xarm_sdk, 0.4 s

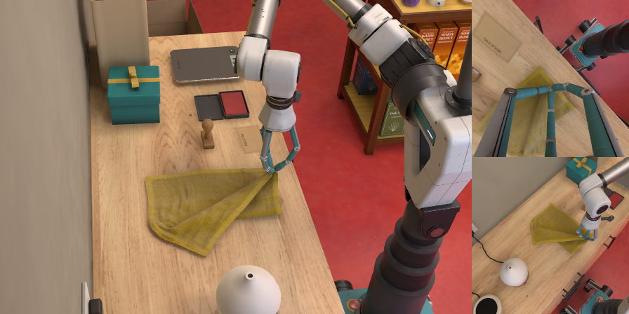R 374 -128 64, 0 0 -100, -29 96 1, 4, tips 0 -9 199, 10 3 199, -3 4 200. Camera 665 939 1135, -13 -71 -69, -99 15 4
arm.set_servo_cartesian([373.6, -127.7, 63.9, 179.7, 0.0, -162.9])
arm.set_gripper_position(18)
arm.move_thumb(0.0, -9.1, 199.2)
arm.move_index(10.2, 2.7, 199.5)
arm.move_middle(-3.5, 3.9, 200.3)

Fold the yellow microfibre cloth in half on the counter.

arm.set_servo_cartesian([372.6, -131.7, 59.0, 180.0, 0.2, -164.5])
arm.set_gripper_position(17)
arm.move_thumb(0.0, 2.4, 195.0)
arm.move_index(-5.3, -3.4, 193.6)
arm.move_middle(12.2, -6.5, 192.7)
